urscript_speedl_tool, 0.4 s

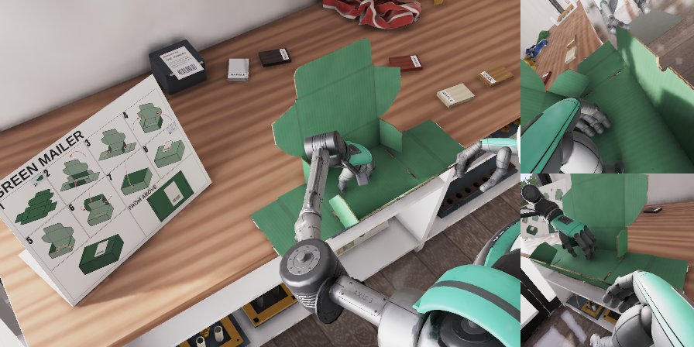R 488 1030 801, -51 65 -57, -74 0 67, 46, tips 15 17 124, 21 77 125, 4 77 125, -13 77 122, -28 80 110. L 216 1057 814, 0 100 1, -79 1 -62, 50, tips 15 -16 124, 21 -81 126, 4 -80 125, -13 -82 121, -28 -85 109. Base. Camera 1924, -1 78 62, 100 1 0

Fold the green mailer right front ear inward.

speedl(in_tool([0.010, 0.124, 0.006, -0.20, 0.07, 0.17]), a=5) # right
rq_move(134) # right
set_thumb([0.000, 0.000, 0.000]) # right
set_index([0.000, 0.001, 0.002]) # right
set_middle([0.000, 0.000, 0.000]) # right
set_ring([0.000, 0.000, 0.000]) # right
set_little([0.000, 0.000, 0.000]) # right
speedl(in_tool([0.000, 0.000, 0.000, 0.00, 0.00, 0.00]), a=5) # left
rq_move(113) # left
set_thumb([0.000, 0.000, 0.000]) # left
set_index([0.000, 0.000, 0.000]) # left
set_middle([0.000, 0.000, 0.000]) # left
set_ring([0.000, 0.000, 0.000]) # left
set_little([0.000, 0.000, 0.000]) # left
set_base([0.000, 0.000, 0.000])
